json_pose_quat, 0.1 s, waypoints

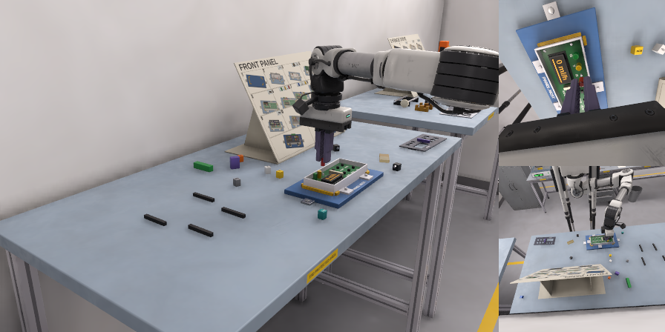R 641 178 74, 0 0 -100, 100 -1 0, 9. Base. Camera 166 1105 416, 57 -75 -34, -80 -60 0
{"arm": {"position": [0.641, 0.178, 0.074], "rotation": [0.001, 0.710, 0.704, -0.002], "gripper": 0.009}, "base": [0.000, 0.000, 0.000]}

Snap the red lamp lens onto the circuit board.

{"arm": {"position": [0.640, 0.177, 0.060], "rotation": [0.001, 0.713, 0.701, 0.001], "gripper": 0.000}}
